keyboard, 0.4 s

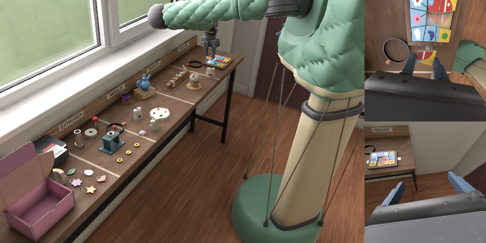R 667 694 2071, -59 59 55, 52 -25 82, 110. L 211 838 1939, 7 100 6, 77 -2 -64, 43. Base. Camera 927, 2 57 82, 100 -4 0

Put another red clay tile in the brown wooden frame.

R> d1 L> d64 f28 w36 q6 j1 x5
